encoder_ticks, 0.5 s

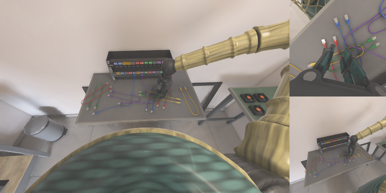R joints 120 43 47 128 -81 -57 -49, 557 -140 95, -4 7 -100, 84 55 1, 27. Torso joints 735. Base. Head -3 54. Camera 123 -5 674, 59 -3 -81, -5 -100 0
3412,2533,2585,3507,1125,1402,1491,27,735,0,0,2048,2016,2661

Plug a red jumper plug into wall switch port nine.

3397,2565,2550,3547,1042,1388,1181,27,734,0,0,2048,2017,2660
